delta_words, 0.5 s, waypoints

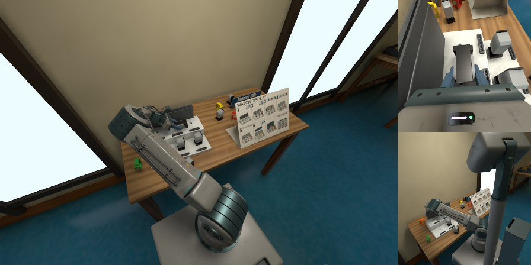R -132 681 674, 68 68 26, 36 0 -93, 42. Base. Camera 787, 0 74 67, 100 0 0

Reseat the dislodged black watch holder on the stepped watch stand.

R right 4 up 18 near 1 tipnear 1 tipleft 2 close 11 B500500500
